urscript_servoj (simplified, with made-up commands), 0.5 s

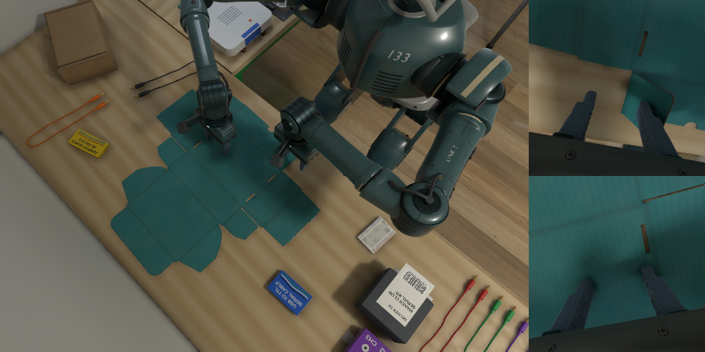R joints 92 45 -97 106 -96 81 -118, 469 -184 796, 11 0 -99, -1 -100 0, 60. L joints 95 17 -92 109 -86 90 -89, 360 9 831, 0 3 -100, -1 -100 -3, 50. Torso joints 250. Base. Camera 683 260 1725, -24 -28 -93, -73 69 -2
right: servoj([1.6109, 0.7873, -1.6967, 1.8473, -1.6684, 1.4149, -2.0585])
right: rq_move(116)
left: servoj([1.6496, 0.3029, -1.6067, 1.9073, -1.5001, 1.5683, -1.5532])
left: rq_move(139)
set_torso([0.250])
set_base([0.000, 0.000, 0.0000])

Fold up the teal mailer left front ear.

right: servoj([1.5884, 0.7882, -1.7082, 1.8398, -1.6804, 1.3890, -2.0607])
left: servoj([1.6128, 0.2345, -1.6702, 1.8533, -1.5511, 1.5057, -1.5396])
set_base([0.000, 0.000, 0.0004])
